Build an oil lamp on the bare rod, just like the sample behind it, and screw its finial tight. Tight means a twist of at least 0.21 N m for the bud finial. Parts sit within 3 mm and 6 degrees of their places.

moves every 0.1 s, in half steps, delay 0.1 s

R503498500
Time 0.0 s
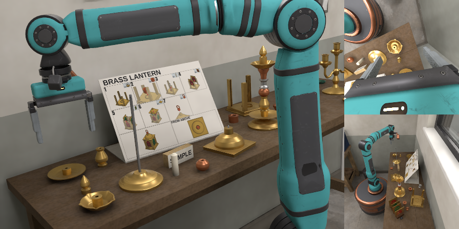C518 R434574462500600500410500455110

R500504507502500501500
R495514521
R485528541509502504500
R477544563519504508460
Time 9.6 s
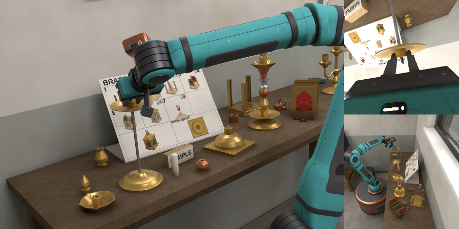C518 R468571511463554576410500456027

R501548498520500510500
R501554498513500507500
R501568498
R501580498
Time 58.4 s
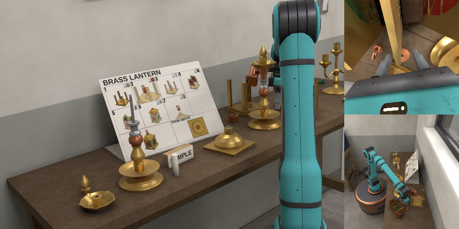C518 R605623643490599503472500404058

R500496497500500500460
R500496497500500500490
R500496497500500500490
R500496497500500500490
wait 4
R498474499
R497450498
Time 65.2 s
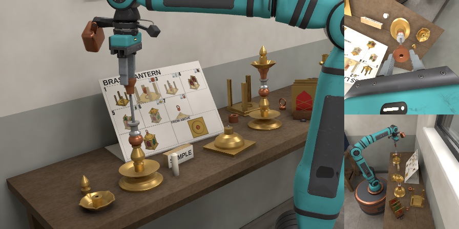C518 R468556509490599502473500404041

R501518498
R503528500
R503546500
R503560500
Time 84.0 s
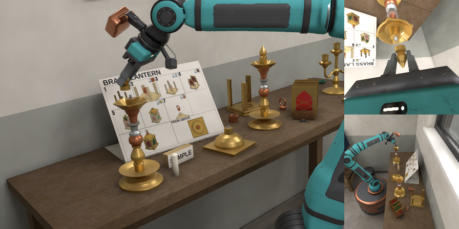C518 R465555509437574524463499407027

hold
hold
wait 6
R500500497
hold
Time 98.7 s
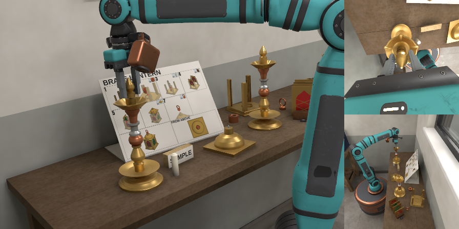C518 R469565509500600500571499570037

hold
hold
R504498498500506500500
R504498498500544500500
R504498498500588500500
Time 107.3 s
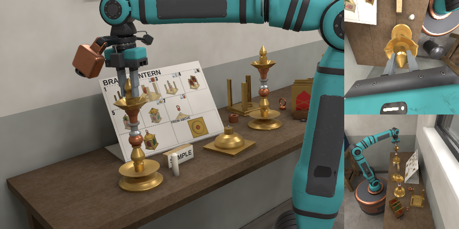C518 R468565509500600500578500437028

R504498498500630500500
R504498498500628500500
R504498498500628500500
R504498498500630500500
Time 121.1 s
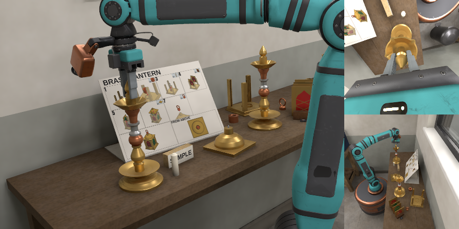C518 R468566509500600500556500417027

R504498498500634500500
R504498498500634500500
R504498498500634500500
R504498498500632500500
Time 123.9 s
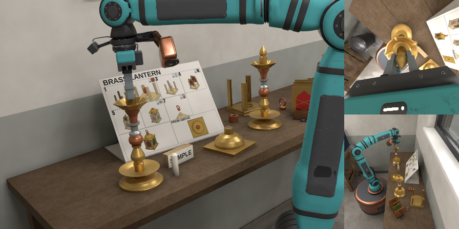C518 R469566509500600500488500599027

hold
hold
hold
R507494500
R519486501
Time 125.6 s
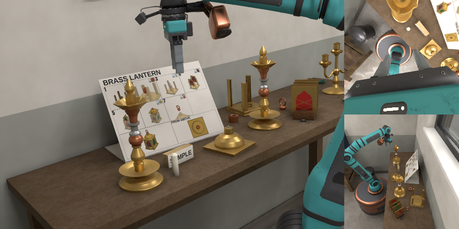C518 R504549504500600500489500599060

hold
R501500498
hold
hold
hold
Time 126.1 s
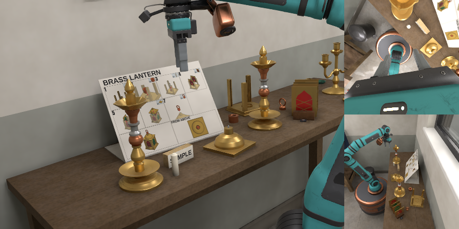C518 R506548503500600500489500599060

hold
R498498499
hold
hold
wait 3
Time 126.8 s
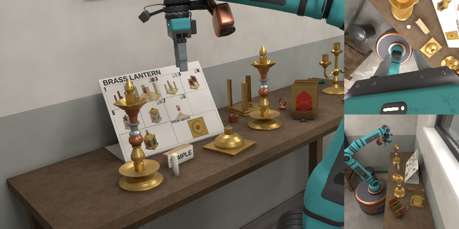C518 R505548503500600500489500599060

hold
hold
hold
hold
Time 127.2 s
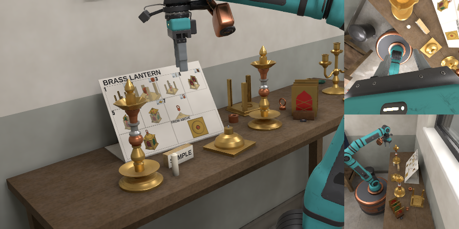C518 R505548503500600500489500599060

done
